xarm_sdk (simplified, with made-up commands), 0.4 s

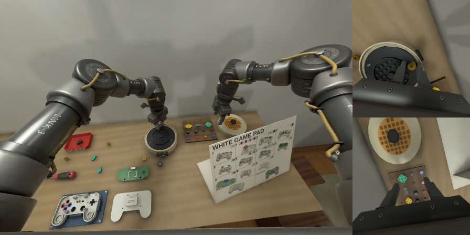R 636 -258 134, 0 0 -100, -99 -11 0, 64. L 634 72 77, 0 0 -100, 79 -62 0, 28. Base. Camera 155 -29 699, 65 1 -76, -1 -100 -2
right.set_servo_cartesian([636.0, -257.5, 133.5, 180.0, 0.1, -83.7])
right.set_gripper_position(496)
left.set_servo_cartesian([633.9, 72.1, 77.0, -179.7, 0.0, 52.0])
left.set_gripper_position(218)
base.move(0.0, 0.0, 0.0)

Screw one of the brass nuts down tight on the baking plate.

right.set_servo_cartesian([635.9, -257.8, 133.3, 179.9, 0.0, -83.7])
left.set_servo_cartesian([631.8, 72.7, 75.8, -179.7, -0.4, 93.2])
base.move(0.0, -0.1, 0.0)
